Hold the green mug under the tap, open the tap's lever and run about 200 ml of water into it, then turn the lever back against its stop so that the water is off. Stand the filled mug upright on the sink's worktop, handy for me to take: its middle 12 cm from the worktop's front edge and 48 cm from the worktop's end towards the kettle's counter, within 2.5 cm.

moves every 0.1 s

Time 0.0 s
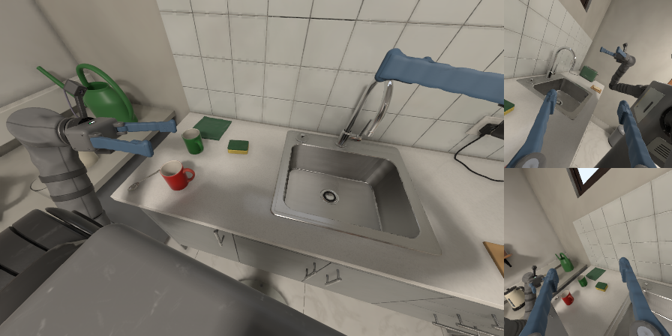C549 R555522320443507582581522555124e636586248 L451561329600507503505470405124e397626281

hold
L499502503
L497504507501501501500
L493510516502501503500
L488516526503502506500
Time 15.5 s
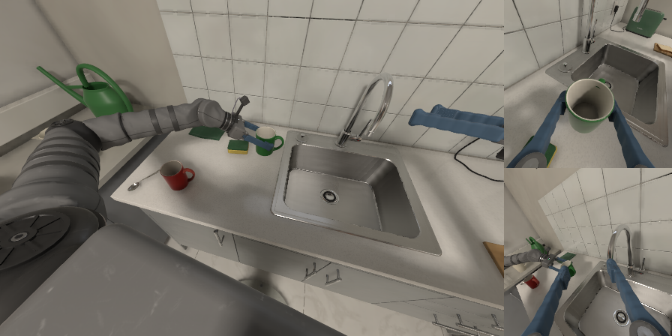C549 R598553337453527584588514545077e640593223 L519611383581556517521500402077e394567332

R546540536495505493500 L573499484501493499500
R544540538495505493492 L573499484501493500500
R541540540495505493500 L573499485500493500500
R539540543495504493493e496499526 L573499485500493500500
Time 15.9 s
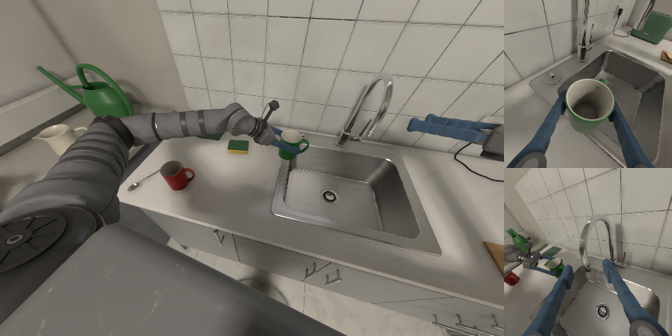C549 R613566349459535584591510540061e640592227 L543611378579556523528500404077e411571341

R537539545495504493500 L573499485500493499500
R535539548495505493492 L573499485501493499500e570515514
R532538549495505494500 L573499485501493499500e573513510
R530538551495505494494 L572499485501492500500e575510506
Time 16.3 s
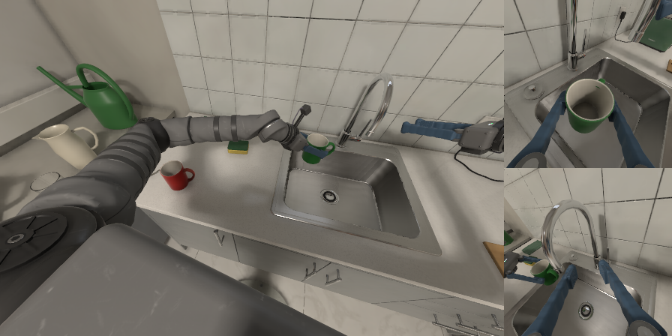C549 R624577362464542583593506537046e638591237 L564611374578556528534500406077e433576347

R526537553495504494500 L571499486501492500500e576509501
R521536553496504494500 L569499486501493500500e575507496
R512533550497503495500 L562499487501494500500e567504493
R503529545 L553499489500495500500e557502491
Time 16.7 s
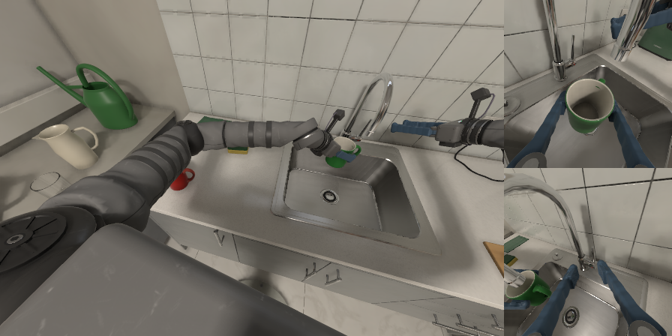C549 R634591374470548582594502533040e634591247 L589612364575556534541500409077e459580342

R497521535499502498500 L538499492500496500500e542501492
R495513525 L526499495e528501494
R495506514 L513500498501498500500e515500496
R497502506 L506499499
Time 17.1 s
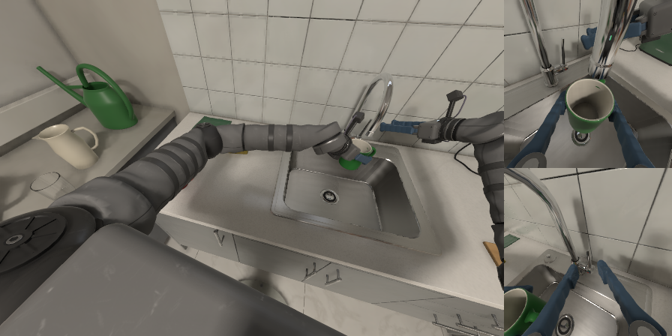C549 R631597391472550582595501532040e628589260 L600611366574556537545500411077e468578344

hold
hold
hold
R499502505
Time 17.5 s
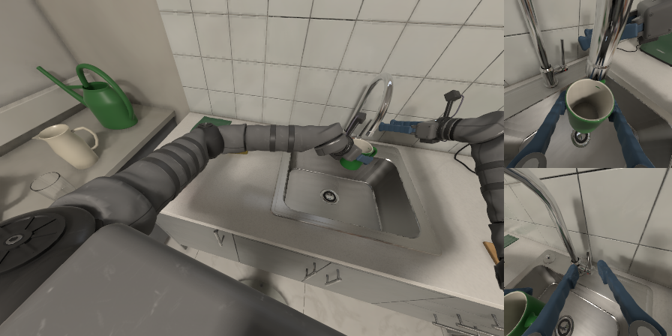C549 R631597391473550582595500532040e628589260 L600611366574556538546500411077e469578344

R497506511
R493512522
R490518531
R488521537
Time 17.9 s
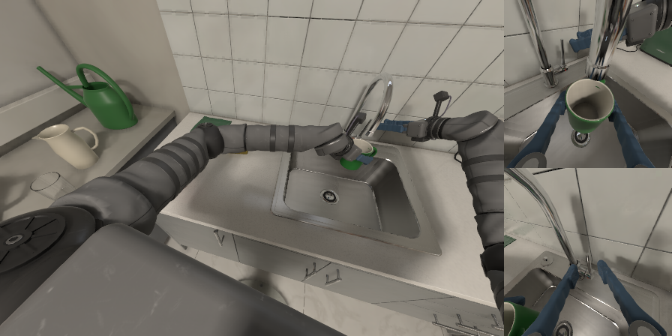C549 R629601398472550582595500532040e625588265 L600611366574556538546501411077e469578344

R488522537
R490518531
R493513522
R496508513
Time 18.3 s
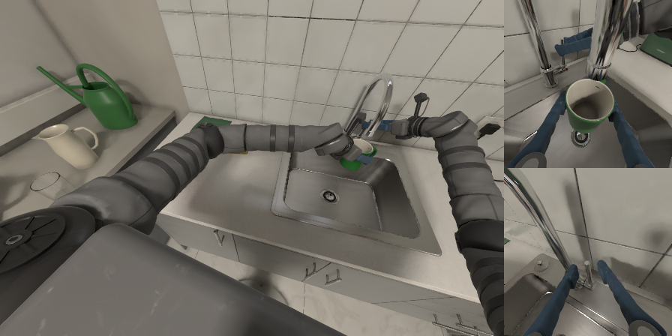C549 R628608403472550582595501532040e619587271 L602612361574556538545501411077e471580340

hold
hold
R500500500500500500460
hold
hold
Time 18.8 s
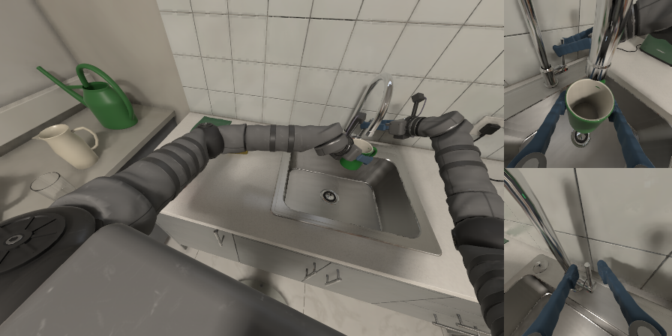C549 R626607409472550582595500532040e616585277 L600611366574556538546500411077e469578344

hold
hold
hold
hold
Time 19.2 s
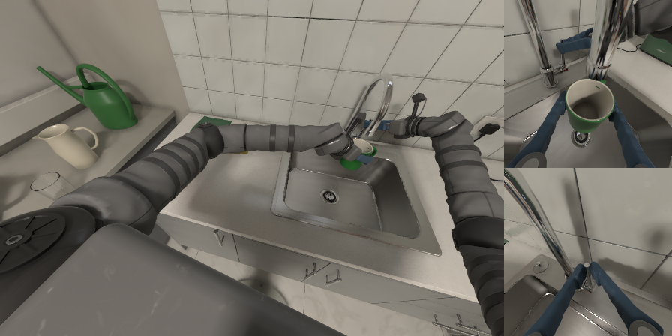C549 R626607409472550582595500532010e616585277 L600611366574556538546500411077e469578344

hold
R500500499501500499500
R499500496507500498500
R497501491515500496500
R496501486521500494500
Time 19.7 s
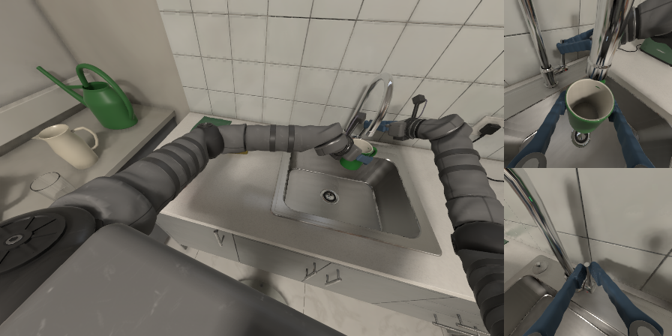C549 R628609403473546585595497531010e618590269 L602612361574556538545500411077e471580340

R495502484523500493500
R495503484523500493500
R494504484522500493500
R494505484522500493500e478542477
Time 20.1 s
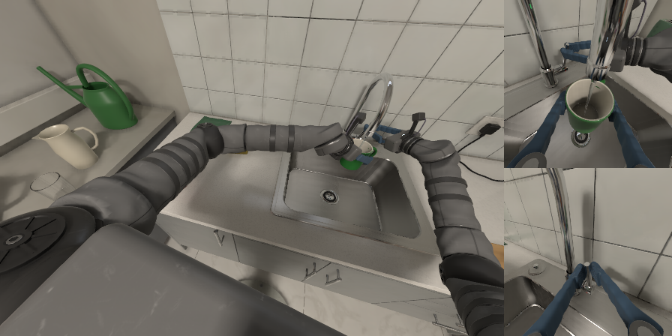C549 R626609398476523594594482529010e616606258 L602612361574556538545500411077e471580340

R495506485521500493500e475537482
R496505489515500495500
hold
hold
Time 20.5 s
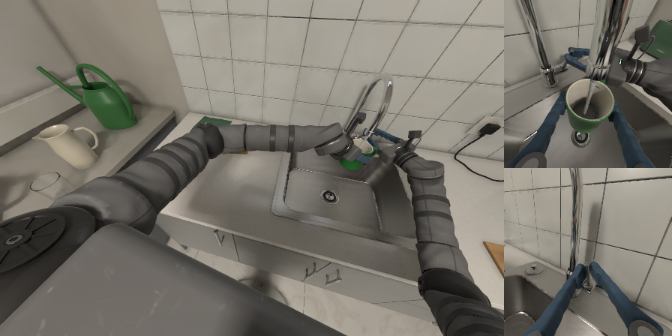C549 R625611394477506597593472524010e610615254 L602612361574556538545500411077e471580340

hold
hold
hold
hold
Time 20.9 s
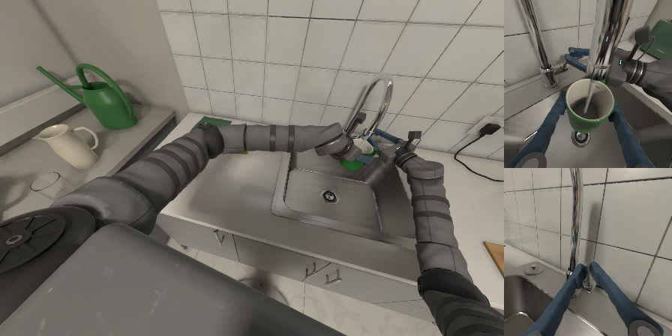C549 R625611394477506597593472524010e610615254 L602612361574556538545500411077e471580340

hold
hold
hold
hold
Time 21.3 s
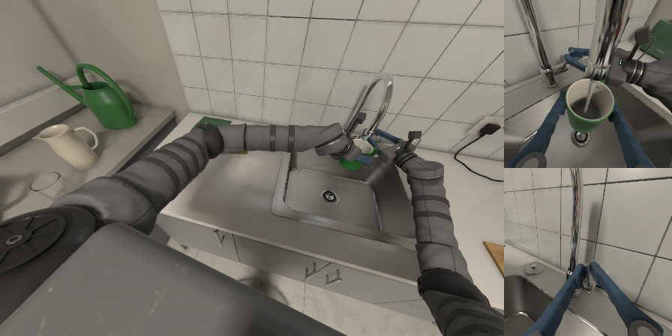C549 R625611394477506597593472524010e610615254 L602612361574556538545500411077e471580340

hold
hold
hold
hold
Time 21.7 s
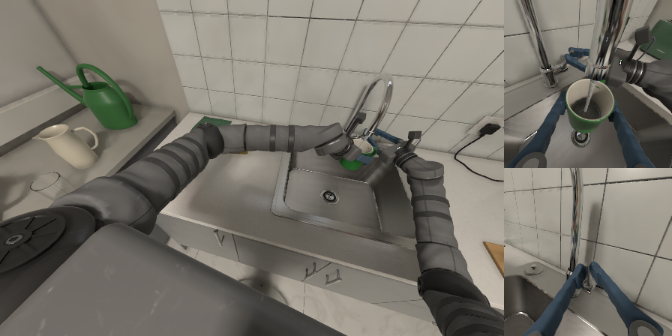C549 R625611394477506597593472524010e610615254 L602612361574556538545500411077e471580340

hold
hold
hold
hold
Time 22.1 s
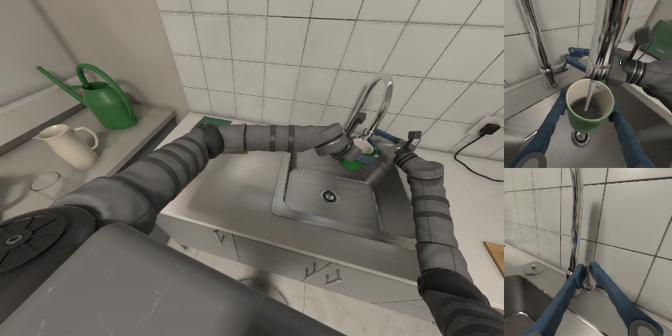C549 R625611394477506597593472524010e610615254 L602612361574556538545500411077e471580340

hold
hold
hold
hold
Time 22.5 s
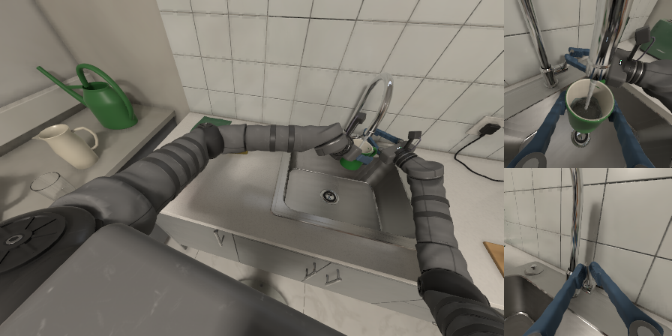C549 R625611394477506597593472524010e610615254 L602612361574556538545500411077e471580340

hold
hold
hold
hold
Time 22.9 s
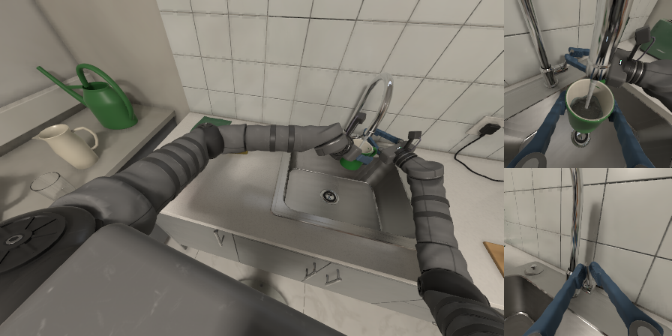C549 R625611394477506597593472524010e610615254 L602612361574556538545500411077e471580340

hold
hold
hold
hold
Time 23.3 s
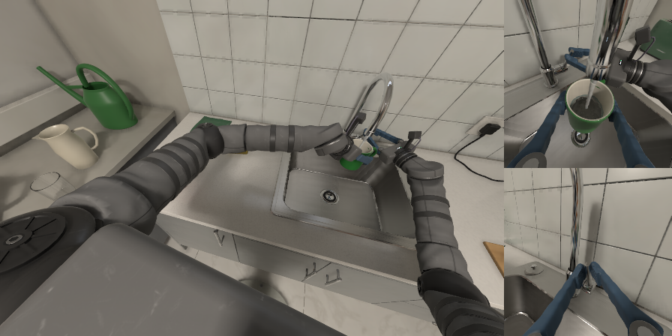C549 R625611394477506597593472524010e610615254 L602612361574556538545500411077e471580340

hold
hold
hold
hold
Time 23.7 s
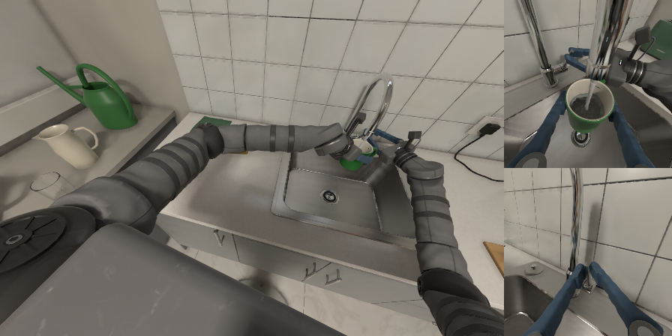C549 R625611394477506597593472524010e610616254 L602612361574556538545500411077e471580340

hold
R499501499499500500500
R500499503493500501500
R501497508486500503500
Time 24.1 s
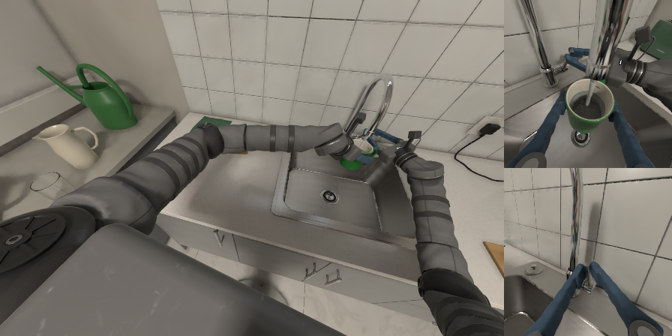C549 R625611394477507597593473524010e610615254 L602612361574556538545500411077e471580340

R502496512480500505500
R504495516478500506500
R504496517478500506500
R504497517478500506500
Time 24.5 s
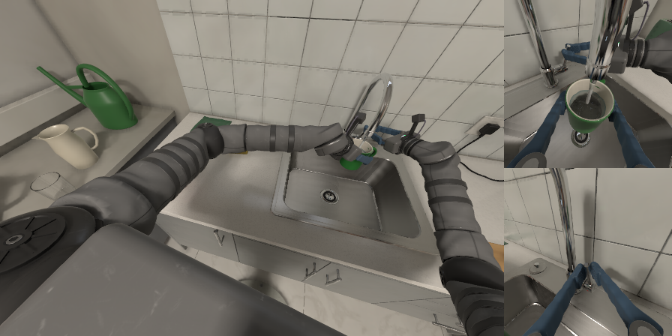C549 R624608403475529592594486530010e616602264 L600611366573556538546501411077e469578344

R505498517478500506500
R505499517479501505500
R504500516485501503500
R503500514
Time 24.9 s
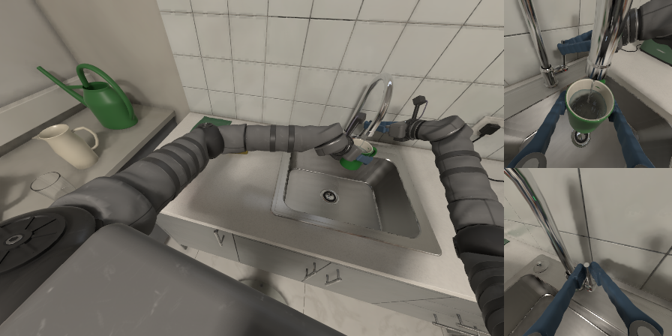C549 R626607407472547584595499532010e617586276 L600611366574556538546501411077e469578344

R502500510
hold
hold
L500500501
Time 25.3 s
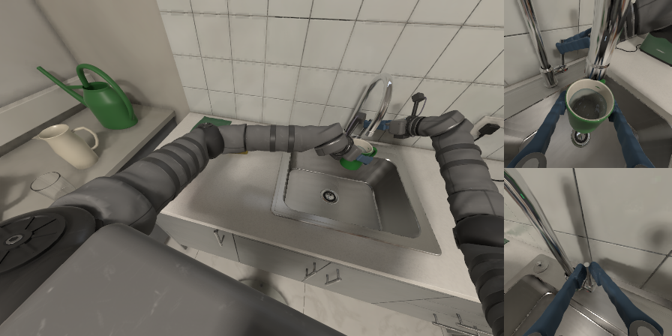C549 R626607409472551582595501532010e616583278 L600611367574556538546501411077e469578344

R502500506
hold
R502500507501501499528
hold
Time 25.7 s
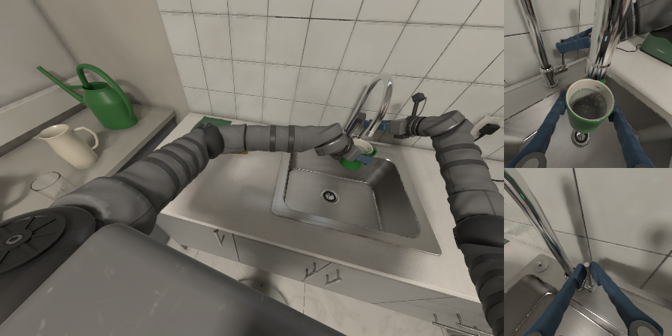C549 R626607409472551582595501532010e616583278 L600611367574556538546501411077e469578344

hold
hold
hold
R500499499 L499498499
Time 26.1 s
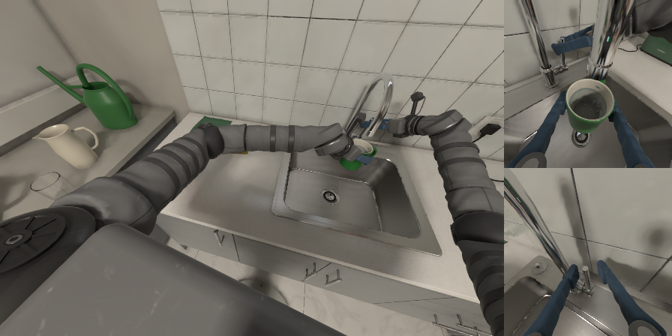C549 R628609405473550582595500531038e617584274 L602613361574556538545500411077e471580340

R501499497500500500500 L498499499
R501497494 L494499499
R503492486 L488499497500501500500
R506488477 L480500494500502500500
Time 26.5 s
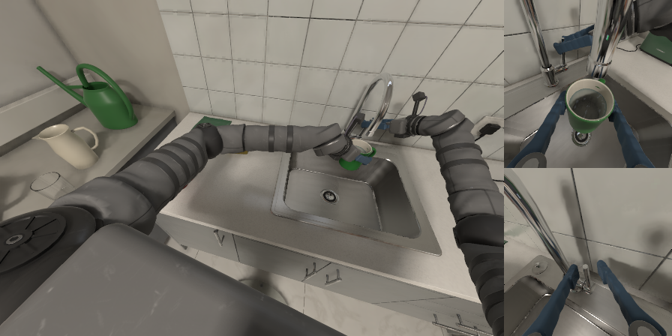C549 R627607409473550582595500531038e617584277 L599611366574556538545500411077e468579344

R509483466 L470500491500503500500
R512478456 L459501488500504500500
R514475449e531512453 L450501486500505500500
R516474444 L443502484499505500500
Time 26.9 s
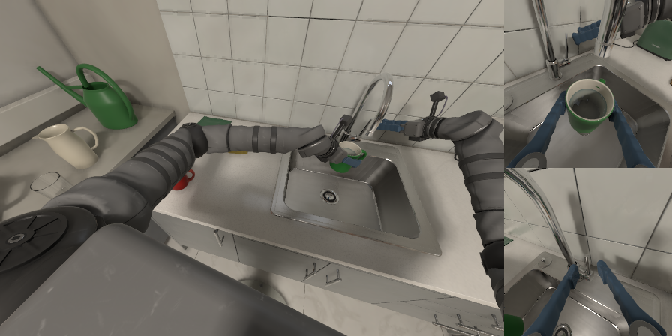C549 R632602391474550582595500530038e627589259 L589613358575556535542501409077e457581342

R517475443 L439502483499505500500
R518475443 L437502483499506500500e434498497
R517477446 L437502482500506500500e433495494
R515479452 L437502482500506500500e432493490
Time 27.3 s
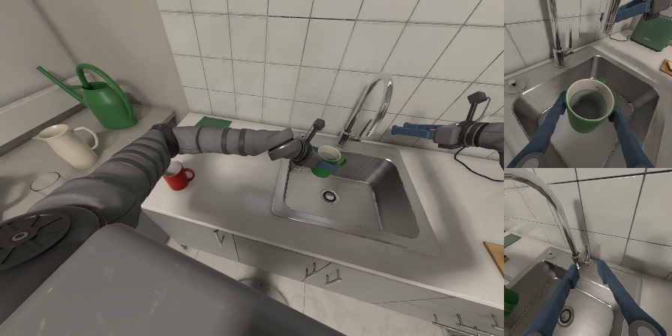C549 R637595375474550583595500530038e636590243 L572614353577556531537500407077e436581341

R512484462 L437503481500506500500e433492486
R508488473 L437502482500506500500e432490482
R505493484 L437502482500506500500e432487478
L436502482499506500500e433484474
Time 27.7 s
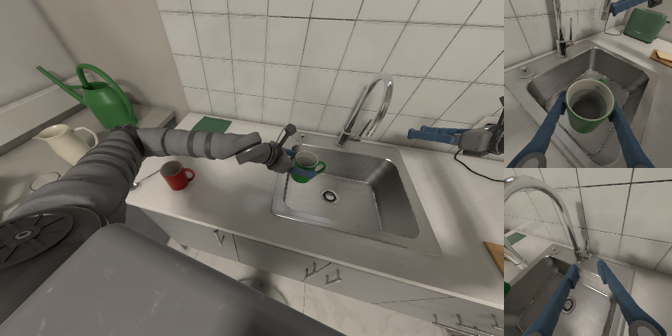C549 R639588368473550582595500531038e639587239 L550613352579556526531500405077e412577340

L436503482499506500500e434481469
L436503482499506500500e435478465
L437502482500506500500e438475461
L437502482500506500500e440471457
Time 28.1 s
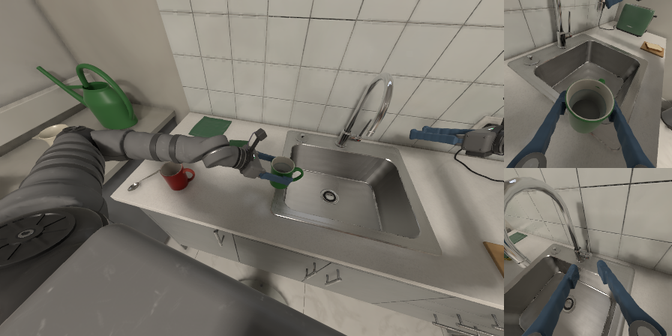C549 R640587367473550582595500532038e639587238 L526614345581556520524500403077e391571329

L437502482500506500500
L436502482500506500500
L437502482500506500500
L438502483500505500500
